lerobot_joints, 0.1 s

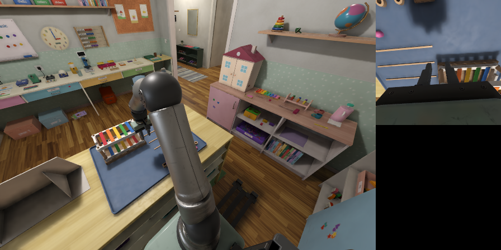R joints 14 27 7 101 -4 47 -5, 565 -77 170, 8 0 -100, 2 100 0, 30. Torso joints 564. Base. Camera -6 94 733, 55 -50 -67, -67 -74 0
{"j1.pos": 13.6, "j2.pos": 27.2, "j3.pos": 6.6, "j4.pos": 101.2, "j5.pos": -3.6, "j6.pos": 47.2, "j7.pos": -4.5, "grip.pos": 27, "t1.pos": 564.3, "forward.pos": 0.0, "left.pos": 0.0, "turn_left.pos": 0.0}

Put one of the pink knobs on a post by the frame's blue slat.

{"j1.pos": 18.9, "j2.pos": 25.2, "j3.pos": 6.2, "j4.pos": 106.2, "j5.pos": -2.7, "j6.pos": 45.1, "j7.pos": -10.5, "grip.pos": 35, "t1.pos": 564.3, "forward.pos": 0.0, "left.pos": 0.1, "turn_left.pos": 0.0}
